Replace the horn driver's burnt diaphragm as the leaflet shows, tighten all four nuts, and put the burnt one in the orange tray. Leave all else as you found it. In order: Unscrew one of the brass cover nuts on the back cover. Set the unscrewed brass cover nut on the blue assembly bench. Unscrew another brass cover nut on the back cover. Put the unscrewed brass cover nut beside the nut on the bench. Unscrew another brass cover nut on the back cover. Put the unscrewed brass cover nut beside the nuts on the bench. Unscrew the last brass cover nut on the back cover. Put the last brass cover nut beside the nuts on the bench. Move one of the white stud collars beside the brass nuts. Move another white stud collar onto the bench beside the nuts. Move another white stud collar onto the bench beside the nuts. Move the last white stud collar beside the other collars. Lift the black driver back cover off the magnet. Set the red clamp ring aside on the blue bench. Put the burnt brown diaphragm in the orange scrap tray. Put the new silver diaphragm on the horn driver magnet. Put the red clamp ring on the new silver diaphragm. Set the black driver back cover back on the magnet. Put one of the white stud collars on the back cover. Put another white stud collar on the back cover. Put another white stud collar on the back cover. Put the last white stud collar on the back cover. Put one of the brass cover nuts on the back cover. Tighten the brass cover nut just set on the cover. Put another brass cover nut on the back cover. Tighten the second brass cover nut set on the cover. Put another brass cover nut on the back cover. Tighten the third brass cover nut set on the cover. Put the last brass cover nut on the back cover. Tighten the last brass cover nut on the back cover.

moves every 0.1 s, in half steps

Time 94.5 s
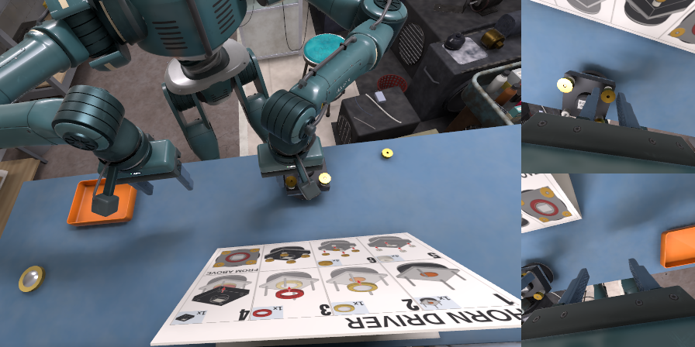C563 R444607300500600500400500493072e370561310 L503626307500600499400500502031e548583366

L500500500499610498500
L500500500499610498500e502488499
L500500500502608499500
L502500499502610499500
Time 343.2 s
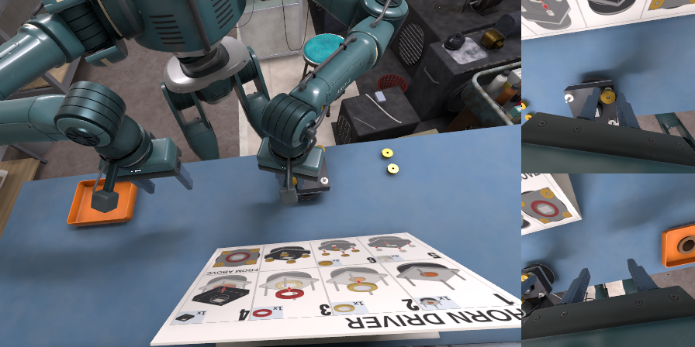C563 R444607300500600498400500495067e370559310 L503626306500600500402500520031e548581366

L500500500500386500500
L500500500500386500500
L500500500500386500500
L500500500500388500500e499502498
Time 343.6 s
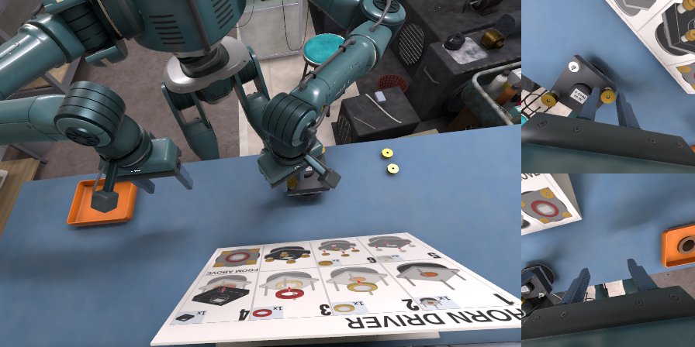C563 R444607300500600498400500495067e370559310 L503626306499600500420499440031e547583366

L500500500500386500500
L500500500500396500500
L500500500500422500500
L500500500502452499482
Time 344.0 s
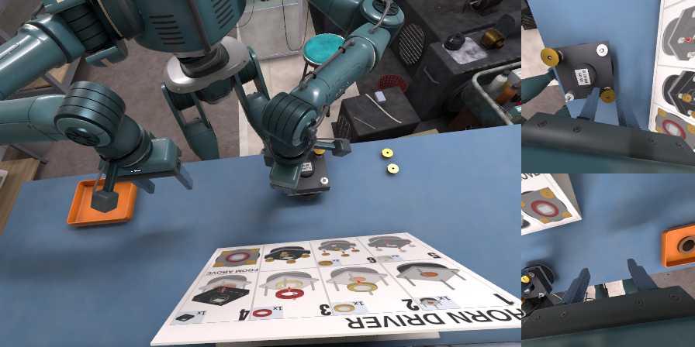C563 R444607300500600498400500495067e370559310 L503626306499600500475499403030e547584366

L500500500502478499500
hold
hold
L500500500500518500500
